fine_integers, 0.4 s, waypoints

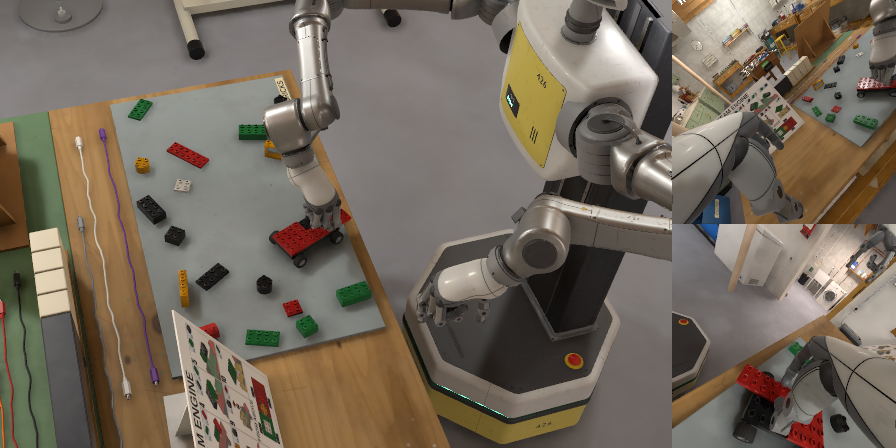R 563 38 61, 1 1 -100, -33 94 1, 10, tips 16 30 122, 19 64 123, 7 47 71, -11 45 64. L 472 451 270, -1 0 -100, -98 22 1, 53, tips 11 -2 134, 16 -96 136, 7 -47 80, -11 -43 72. Base. Camera 951 1218 1518, -22 -61 -76, -96 29 4
56350,3775,6147,-5245,30861,190,965,1627,3000,12241,1879,6424,12334,715,4747,7133,-1070,4473,6375,47188,45137,26983,19603,-24501,-128,5313,1071,-242,13382,1625,-9632,13552,670,-4719,8014,-1095,-4317,7182,0,0,0

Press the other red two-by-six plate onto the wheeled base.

61663,-3644,6899,-1607,31256,160,2496,1524,2181,12242,1732,7766,12347,716,4735,7877,-1067,4377,7062,49629,36453,20024,13892,-28125,39,3216,1399,-1638,12422,1690,-7937,12329,660,-4723,8054,-1058,-4307,7259,-6,28,8
